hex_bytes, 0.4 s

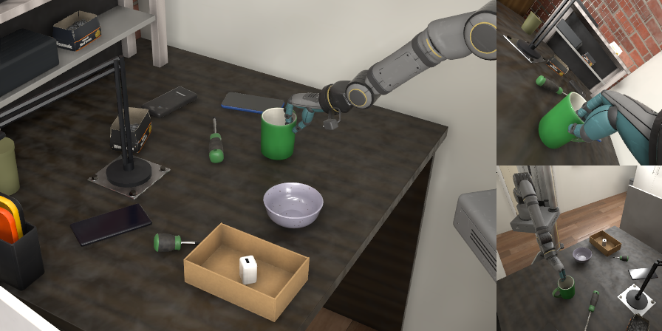R 111 880 1432, -25 95 20, -76 -32 57, 0, tips 13 32 104, 18 43 105, 4 46 105. Camera 963, 1 57 82, 100 -1 0

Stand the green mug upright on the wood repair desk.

7FF821765800800800FFF80785B7CD7F67BA7E28017E07F0
